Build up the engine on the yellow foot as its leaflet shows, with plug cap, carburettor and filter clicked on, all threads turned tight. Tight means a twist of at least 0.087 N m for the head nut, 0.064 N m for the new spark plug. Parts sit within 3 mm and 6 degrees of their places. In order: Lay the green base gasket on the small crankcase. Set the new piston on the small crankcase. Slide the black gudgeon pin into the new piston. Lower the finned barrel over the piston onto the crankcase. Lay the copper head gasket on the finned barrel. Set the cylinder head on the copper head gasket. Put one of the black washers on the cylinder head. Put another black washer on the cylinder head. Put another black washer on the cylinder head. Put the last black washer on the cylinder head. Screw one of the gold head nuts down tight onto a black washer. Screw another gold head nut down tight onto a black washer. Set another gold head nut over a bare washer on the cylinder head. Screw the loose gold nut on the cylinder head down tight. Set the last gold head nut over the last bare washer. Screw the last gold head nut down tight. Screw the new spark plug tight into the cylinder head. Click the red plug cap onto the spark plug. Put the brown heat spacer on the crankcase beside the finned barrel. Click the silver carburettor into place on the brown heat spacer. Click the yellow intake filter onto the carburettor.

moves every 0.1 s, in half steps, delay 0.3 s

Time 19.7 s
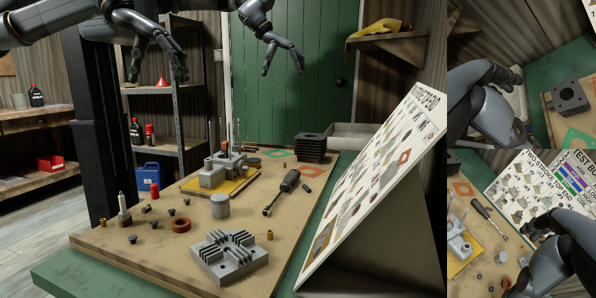C515 R462499400500600500596500473096t517487622i529606624m506607625r482607621e354471428 L547499486500600500404500527096t517513622i529394623m506393625r482393621e507422577

hold
B500500497
B500500490
B500500479
R498500499 L499500497 B500500467
B500500457
R497500497 B500500449
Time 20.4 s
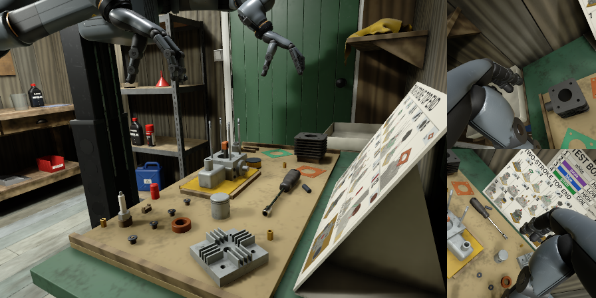C515 R460498399500600499596500472096t517487622i529606623m506607625r482607621e353471429 L547499484500600500404500528096t517513622i529394623m506393625r482393621e508422576

B500500441
R498500499 L498500499 B500500435
R497500501 L498500499 B500500429
B500500424
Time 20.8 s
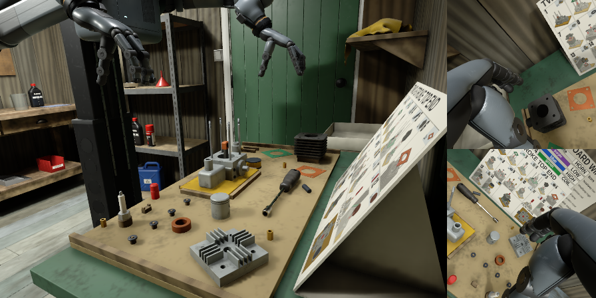C515 R443498392500600500591500459096t517487622i529606623m506607625r482607621e343470435 L541500464500600500409500541096t517513622i529394623m506393625r482393621e514422562

L498498499 B500500420
B500500418
B500500418
B500500419
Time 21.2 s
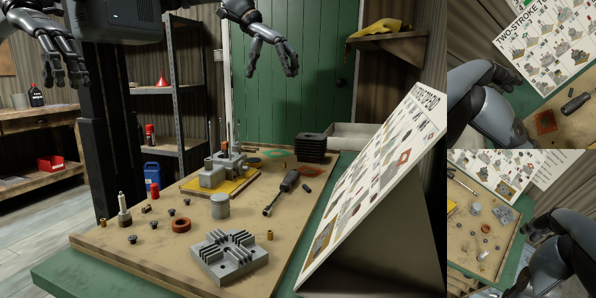C515 R415498385499600500581500441096t517487622i529606623m506607625r482607621e327470448 L526500435500600500420500559096t517513622i529394623m506393625r482393621e520422538

B500500422
B500500425
B500500431
B500500437
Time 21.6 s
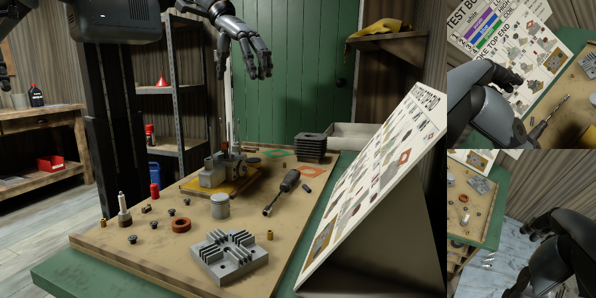C515 R379499386500600500562500421096t517487622i529606623m506607625r482607621e309470473 L499499405500600500438500579096t517513622i529394623m506393625r482393621e520422501

B500500445
L502500501 B500500454
B500500463
L504500502 B500500473
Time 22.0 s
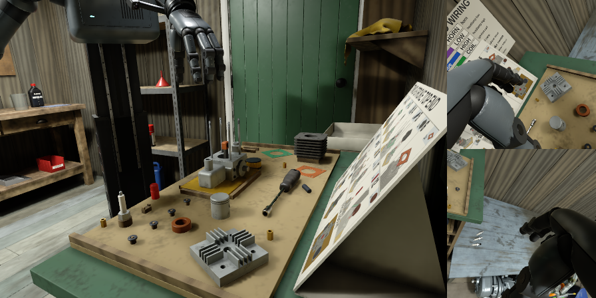C515 R356499391500600500547500412096t517487622i529606623m506607625r482607621e303470487 L477499389500600500453500588096t517513622i529394623m506393625r482393621e516422483

R504500500 B500500483
L504500502 B501500493
L504500502 B510500500
B525500502
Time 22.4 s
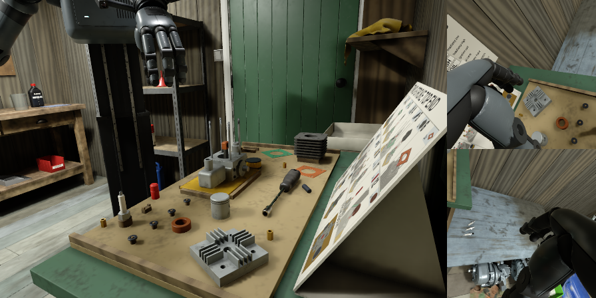C515 R343499397500600500538500408096t517487622i529606623m506607625r482607621e300470499 L464499382500600500462500593096t517513622i529394623m506393625r482393621e511422469

B538500502
B542500501
B535500501
R501500498 B521500501
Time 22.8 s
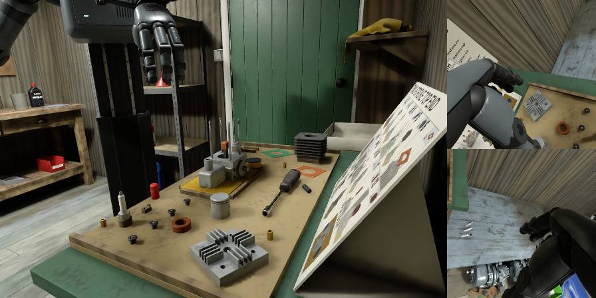C515 R346498390500600499538499407096t517487622i529606623m506607625r482607621e303470491 L467498375500600499463501593096t517513622i529394623m506393625r482393621e515422460

B507500504
B500500513
B498500527
R499496511 L499494511 B498500542
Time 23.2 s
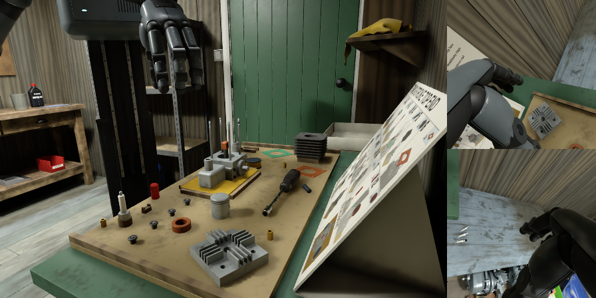C515 R352499376499600501538501408096t517487622i529606623m506607625r482607621e307470481 L473501361500600501462499593096t517513622i529394623m506393625r482393621e519421451

R509502491 L510506493 B500500555
B501500564
L509508491 B501500570
R501498503 B500500574
